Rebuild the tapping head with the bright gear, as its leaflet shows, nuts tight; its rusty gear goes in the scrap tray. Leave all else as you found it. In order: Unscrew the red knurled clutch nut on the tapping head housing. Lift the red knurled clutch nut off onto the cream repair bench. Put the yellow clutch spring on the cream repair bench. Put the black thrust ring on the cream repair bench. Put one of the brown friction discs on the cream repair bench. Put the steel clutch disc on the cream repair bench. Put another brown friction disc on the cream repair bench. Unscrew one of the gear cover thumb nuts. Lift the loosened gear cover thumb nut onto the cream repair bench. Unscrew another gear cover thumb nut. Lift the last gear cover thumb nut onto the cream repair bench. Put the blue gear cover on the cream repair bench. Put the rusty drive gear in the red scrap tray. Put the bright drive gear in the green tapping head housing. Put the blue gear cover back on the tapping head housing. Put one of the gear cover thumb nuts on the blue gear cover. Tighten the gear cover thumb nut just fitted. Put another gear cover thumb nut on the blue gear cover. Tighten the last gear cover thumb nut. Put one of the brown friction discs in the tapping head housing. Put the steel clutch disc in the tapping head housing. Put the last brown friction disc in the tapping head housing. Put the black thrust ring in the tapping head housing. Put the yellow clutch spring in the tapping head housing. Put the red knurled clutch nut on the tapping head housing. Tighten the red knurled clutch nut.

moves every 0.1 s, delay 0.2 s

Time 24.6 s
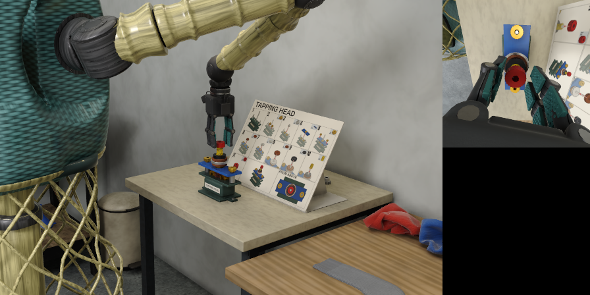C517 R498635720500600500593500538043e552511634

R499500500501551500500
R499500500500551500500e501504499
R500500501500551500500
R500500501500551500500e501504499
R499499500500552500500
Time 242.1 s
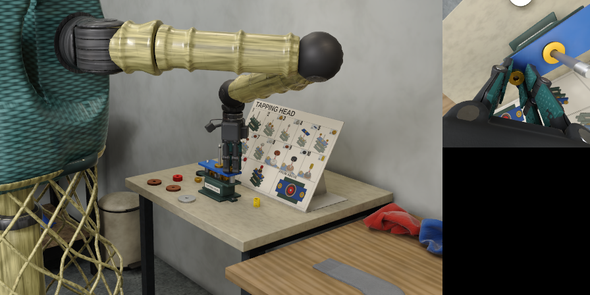C517 R508652707500600500532500595022e556552605

R500500500500513500500
hold
hold
R500500500500500500512
hold
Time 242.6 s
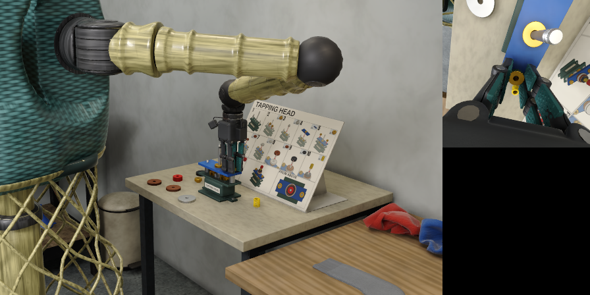C517 R509652707500600500573500568022e556554604

hold
hold
R499499501500492500500
R499499501500472500500e500498503
R499500501500455500500
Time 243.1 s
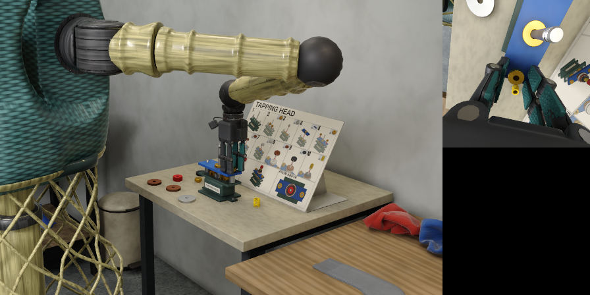C517 R509652707500600500573500568034e556554603

R499500500500449500500e501493502
R500499500500449500500
R500500500500449500500e501492502
R500500500500448500500
R499500500500448500500e500495504
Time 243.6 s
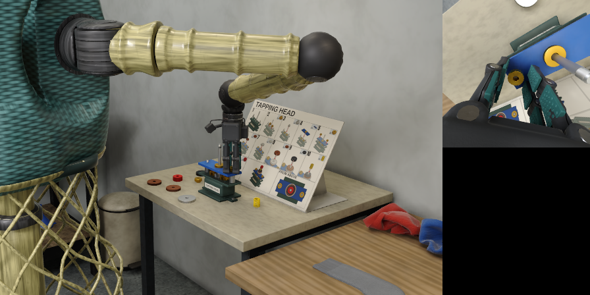C517 R508652707500600500514500599034e556551605

R499499501500448500500
R499500500500449500500e500493505
R500499500500449499500
R500499500500448499500e500493504
R499500500499448500500
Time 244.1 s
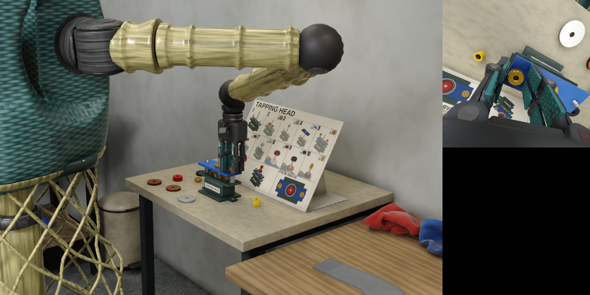C517 R508652707500600500419500559034e557547607

R499500500500449500500e500493503
R500499501500449500500
R500499500500449500500e499493505
R500499500500449500500e499494504
R499500500500448500500
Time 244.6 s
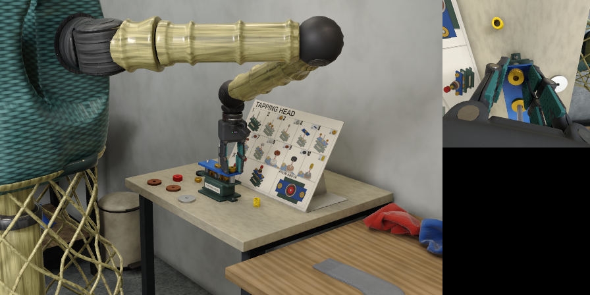C517 R508652707500600501407500464034e557542609

R499499500500448500500e499492507
R499500500499449500500
R500500501500449500500e500494504
R500499501500448500500
R500500499500449500500e499491506
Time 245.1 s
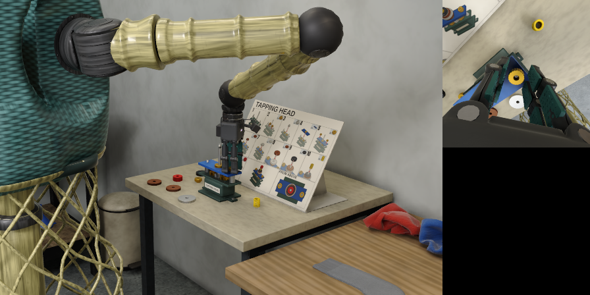C517 R508652707500600500478500402034e557537612

R500500500500449500500e499492506
R499500501500448500500e500491505
R499499500500448500500e499491506
R500499500500449500500e499491505
R500500500500453500500
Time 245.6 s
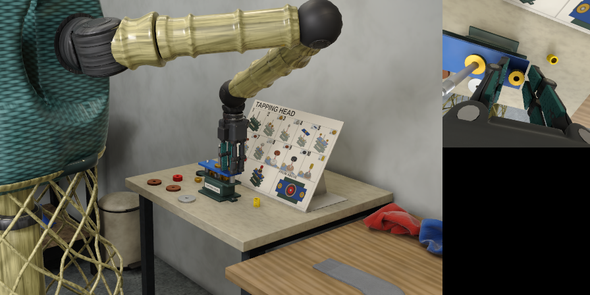C517 R508652707499600500570501428034e556533615

R500500501500471500500e499494506
R499499501500490499500
R499499500
R500500499500500500466
R500500500
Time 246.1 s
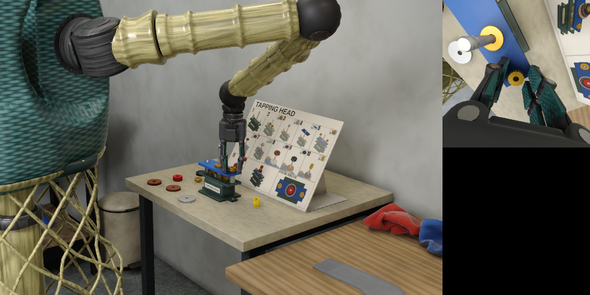C517 R508652707500600500599500486034e556529617

hold
hold
R500499501500504500500
R500499501500522500500e501505496
R500500501500541500500e501510495
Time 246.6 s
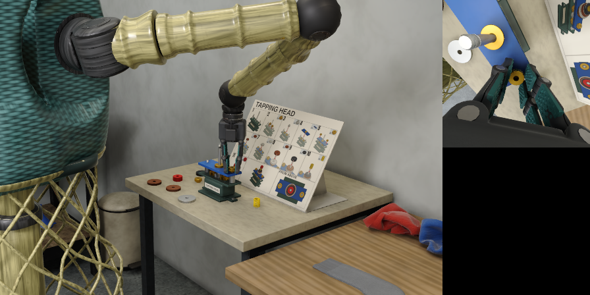C517 R508652707500600500599500486022e556529617

R500500501500550500500e501511494
R500499501500552500500
R499499501500552500500e501510493
R499499501500552500500
R499499501501552500500e500510494
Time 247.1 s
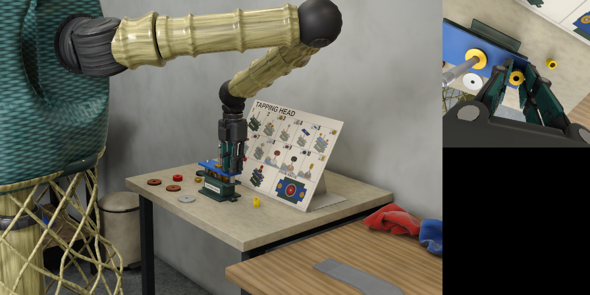C517 R508652707500600500565500424022e556533615

R499499501501551500500
R499499501500551500500e500510495
R499499501500552500500
R499499501501552499500e500509495
R499499501500551499500
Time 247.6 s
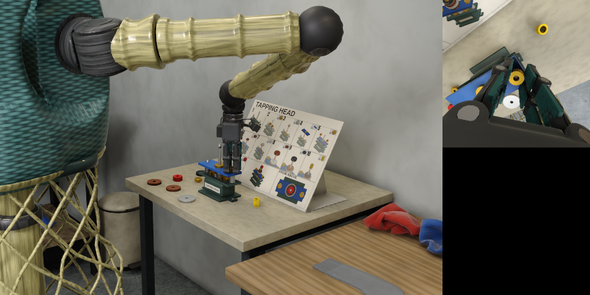C517 R509652707499600500472500404022e557538611

R499499501500551500500e500511495
R499499501501551500500
R499499501501551500500e500507494
R499499501500552500500
R499499501500552499500e500510496
